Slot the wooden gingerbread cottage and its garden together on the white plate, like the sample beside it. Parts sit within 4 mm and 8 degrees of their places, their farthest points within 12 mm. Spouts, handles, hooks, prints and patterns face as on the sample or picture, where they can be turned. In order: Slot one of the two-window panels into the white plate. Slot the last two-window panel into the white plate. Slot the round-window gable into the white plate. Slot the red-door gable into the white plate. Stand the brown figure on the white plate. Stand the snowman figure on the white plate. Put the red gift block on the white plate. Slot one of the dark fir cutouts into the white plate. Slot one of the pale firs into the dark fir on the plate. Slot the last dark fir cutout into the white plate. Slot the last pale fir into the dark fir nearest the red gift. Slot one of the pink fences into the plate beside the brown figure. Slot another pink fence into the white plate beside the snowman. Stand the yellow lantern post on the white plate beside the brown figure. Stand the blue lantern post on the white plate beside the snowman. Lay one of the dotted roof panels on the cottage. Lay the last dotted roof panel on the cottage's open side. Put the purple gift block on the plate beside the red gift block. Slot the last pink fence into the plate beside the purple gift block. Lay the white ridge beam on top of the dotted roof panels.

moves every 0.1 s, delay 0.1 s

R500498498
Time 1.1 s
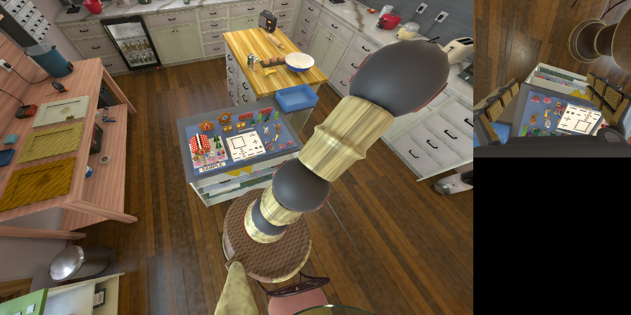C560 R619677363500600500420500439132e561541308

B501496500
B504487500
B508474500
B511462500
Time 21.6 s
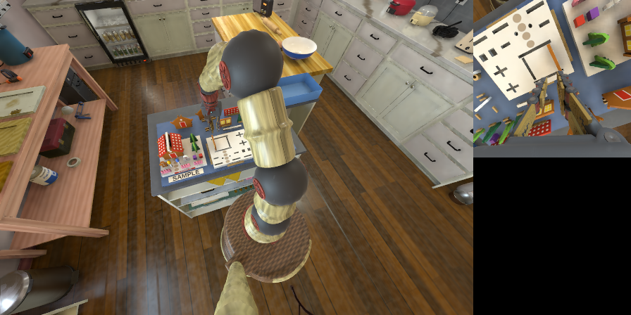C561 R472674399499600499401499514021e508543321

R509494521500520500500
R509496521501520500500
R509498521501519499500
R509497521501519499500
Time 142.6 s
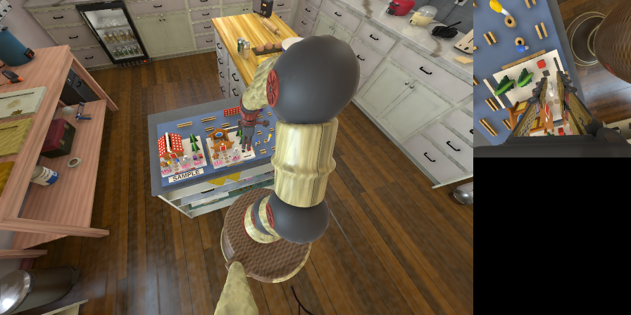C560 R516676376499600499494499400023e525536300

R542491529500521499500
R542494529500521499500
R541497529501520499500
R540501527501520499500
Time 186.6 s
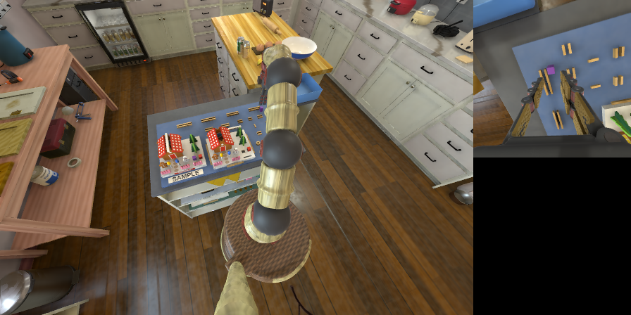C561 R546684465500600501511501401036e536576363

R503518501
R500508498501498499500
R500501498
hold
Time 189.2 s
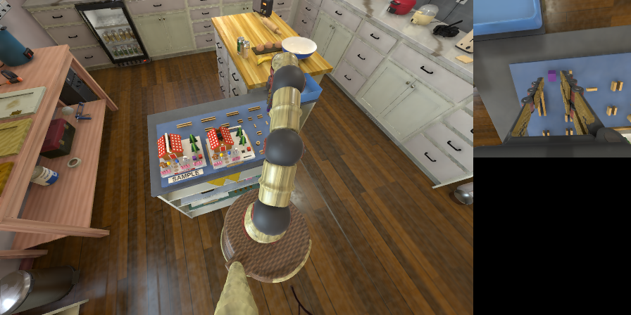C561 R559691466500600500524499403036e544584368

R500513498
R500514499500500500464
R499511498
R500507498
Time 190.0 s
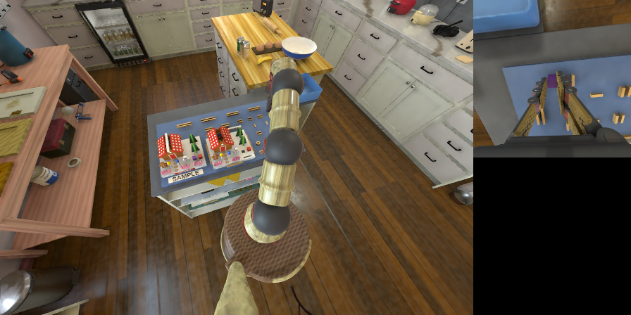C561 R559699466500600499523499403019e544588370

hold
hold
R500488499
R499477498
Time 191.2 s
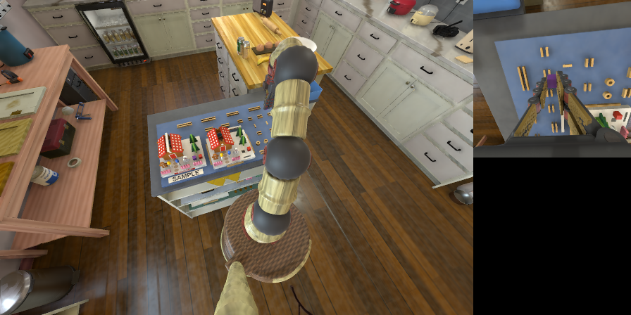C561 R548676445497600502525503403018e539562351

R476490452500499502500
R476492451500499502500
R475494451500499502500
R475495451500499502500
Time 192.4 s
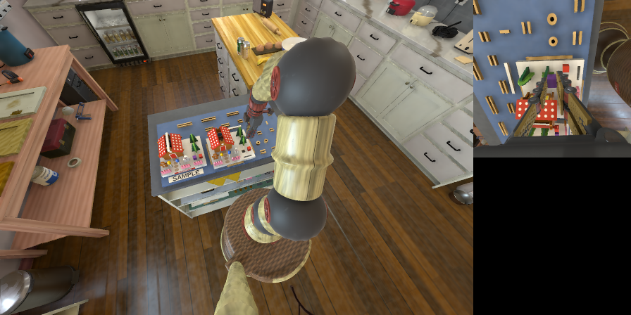C560 R517675387490599506528509404018e528538305

R488528475
R495531489500500501500
R499527497500500501500
R500520499
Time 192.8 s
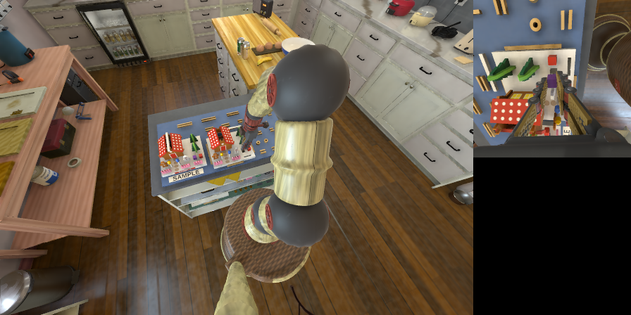C560 R512687378488599506528509404018e527540304

R501509499
hold
hold
hold
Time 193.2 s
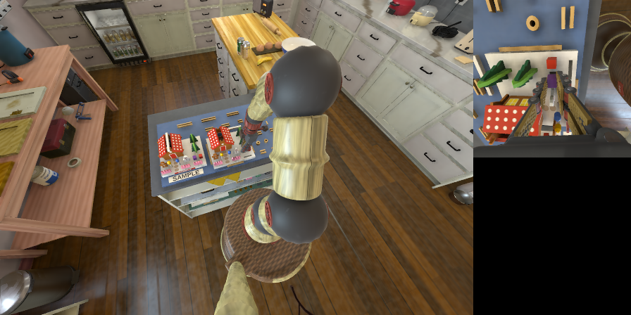C560 R512691378487599506528510405018e526542307

hold
hold
R501499499
R501499500
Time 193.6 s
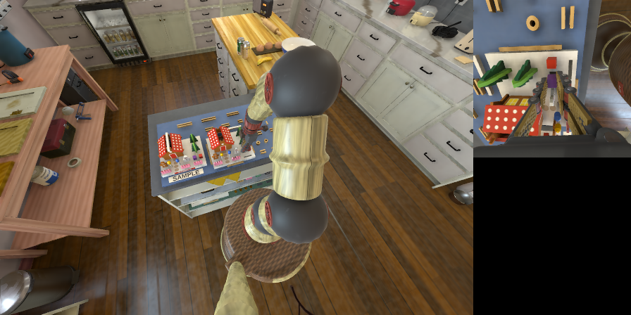C560 R512691378487599506528510405018e526542307

hold
hold
hold
R500502498
R500505498
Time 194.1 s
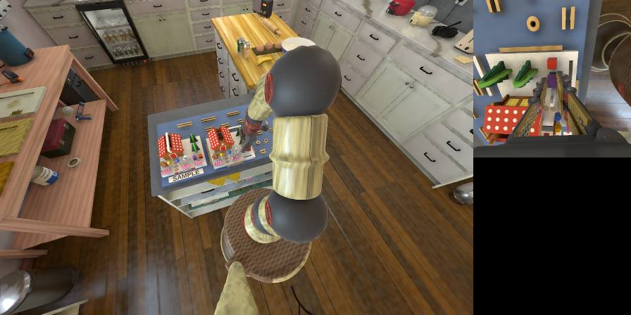C560 R512691378487599506528510405018e526542307

R501505499
R501503499
R502501498
R503500497
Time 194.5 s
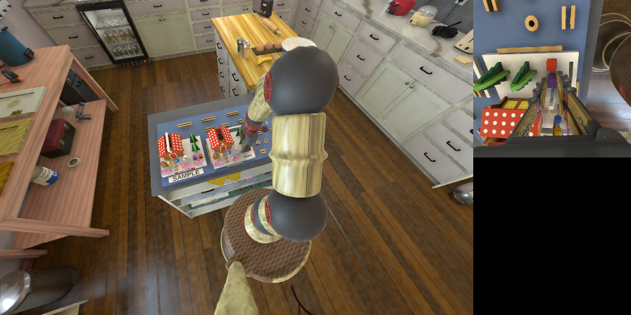C560 R513694378487599506528510405018e526543309

R504500497
R503500497499500499500
R500501499497500495500
R498503500496500492500
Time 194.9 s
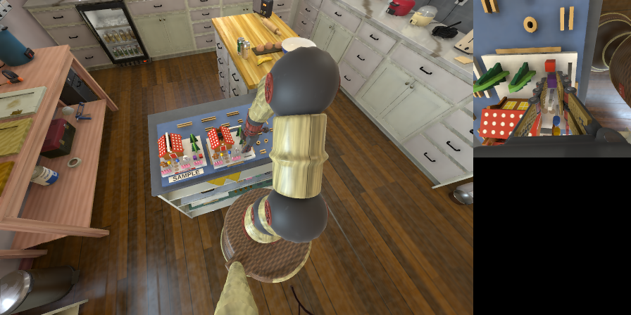C560 R513694378487599506528510404018e527543309

R497506500495500491500
R497508501496500492500
R498509500498500495500
R499509500
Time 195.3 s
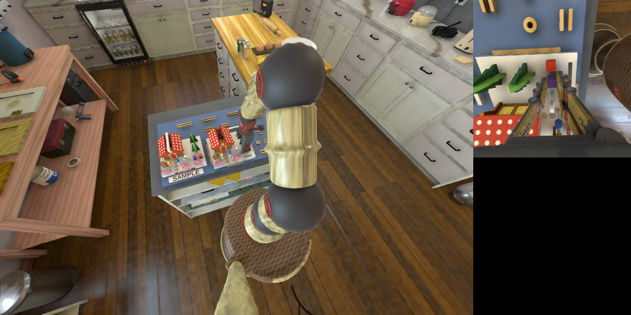C560 R512696378499600500529500404018e523544315

R500507499500500500500
hold
hold
R500503499500500500512
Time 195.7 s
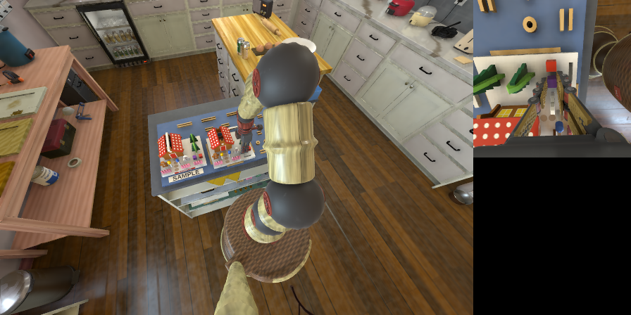C560 R512696379500600499529499404018e522545317

R500499499
hold
hold
R500498499
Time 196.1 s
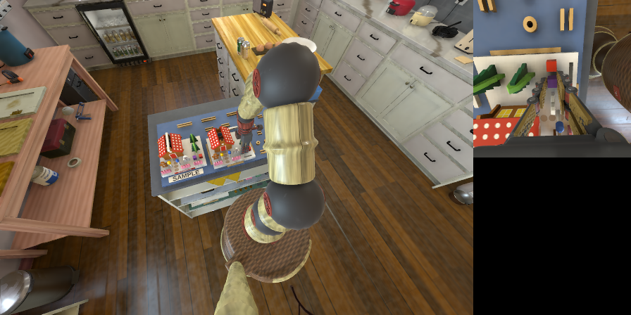C561 R512697378500600499529499404024e522544315

hold
hold
hold
hold
R500489499
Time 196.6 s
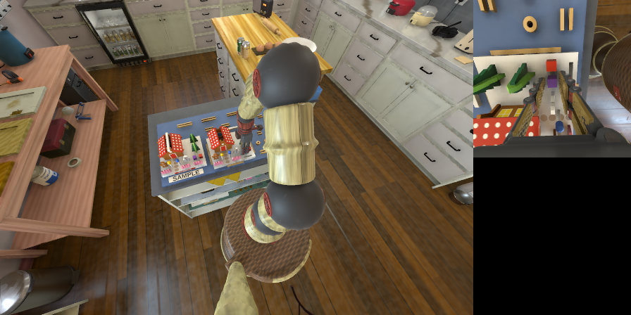C560 R512696378500600499529499404030e522544315

R502479499
R510471501
R522470502500500500492
R535475506
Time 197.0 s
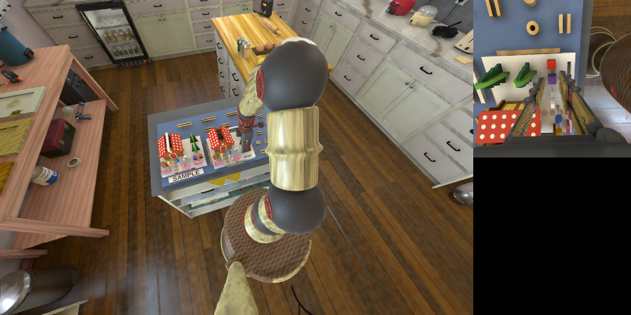C561 R514690379500600500529500404030e524541310

R545481509
R551488510
R553491510
R553493510
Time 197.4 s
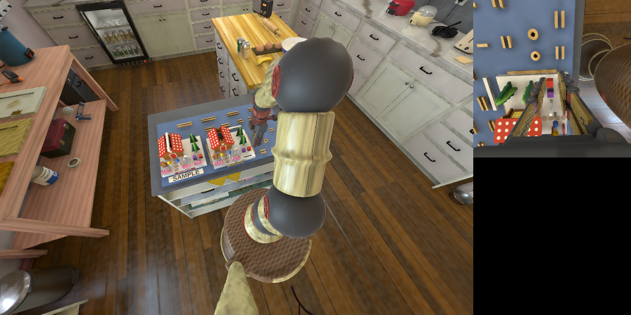C560 R530681382499600499529500404022e529539307

R553495509
R553498509
R552501509
R552504509
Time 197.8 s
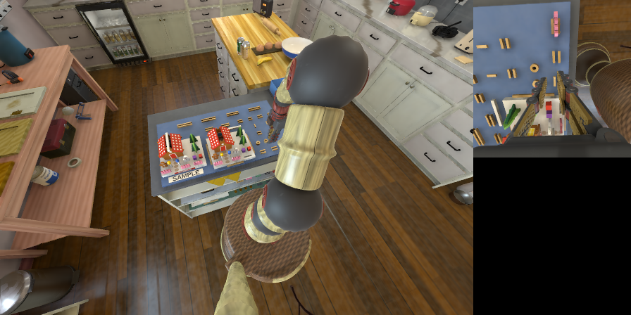C560 R552680386499600499529499404022e536540311

R550507509
R544512507
R534515506
R520516503
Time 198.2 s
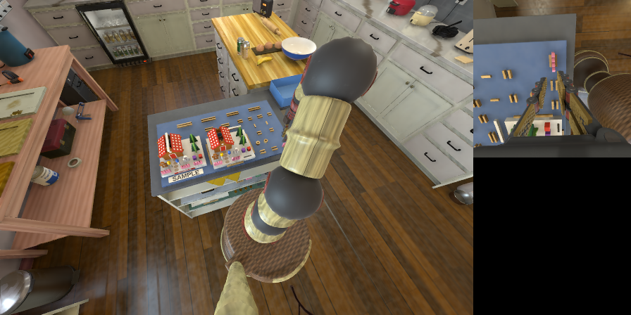C561 R573683390499600499529499404022e545544317

R508514501
R501509499
hold
hold
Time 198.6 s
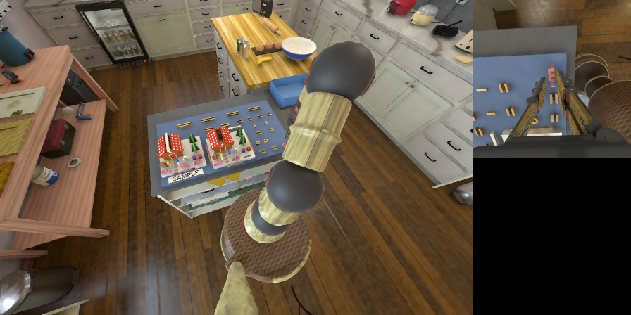C561 R578689390500600499529499404022e548547321

hold
hold
hold
R499503498
R499508497
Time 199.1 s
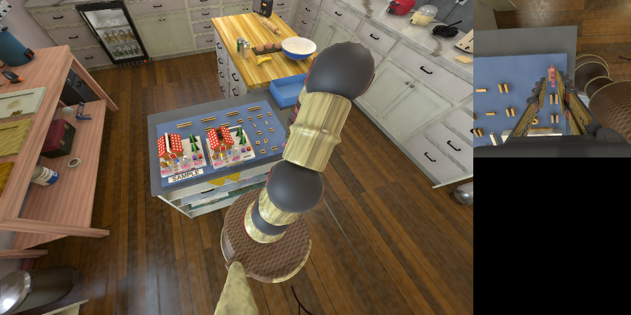C561 R578690391500600499529499404022e548547322

R500513497
R500516498501500500478
R500514498
R500509498
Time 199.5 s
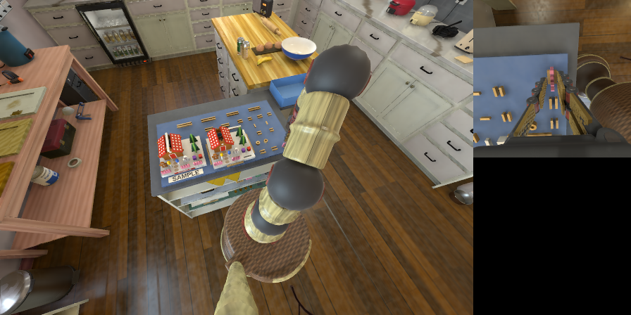C561 R578696390500600499529500404022e549549324

R500503499
hold
hold
hold
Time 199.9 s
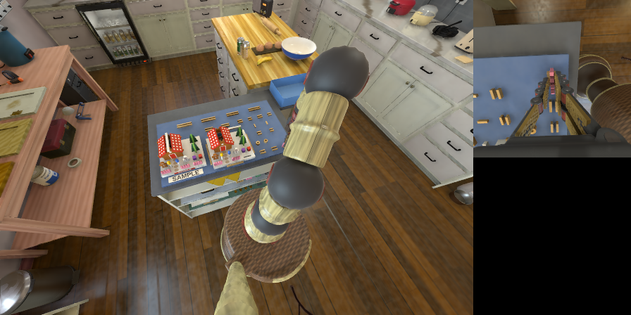C561 R578698390500600500529500404008e550551325

hold
hold
hold
hold
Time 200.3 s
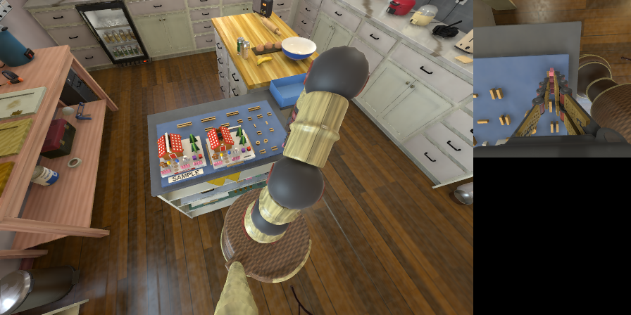C561 R578698390500600500529500404007e550551325

R499498498
hold
hold
R500498498
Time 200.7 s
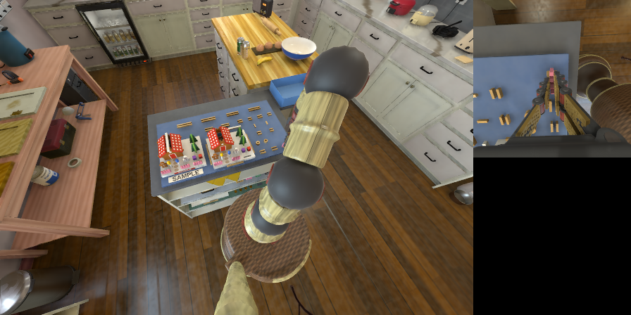C561 R578698390500600500529500404007e550551325

hold
R500497498
R500488498
R497478498
R485470493
R471469488499500501500
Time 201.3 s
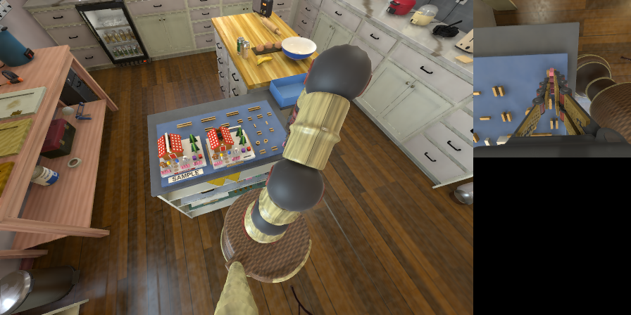C561 R577694389500600500529500404007e548548322

R458473484499500502500
R451480482499500503500
R448488480499500503500
R447492480499500503500
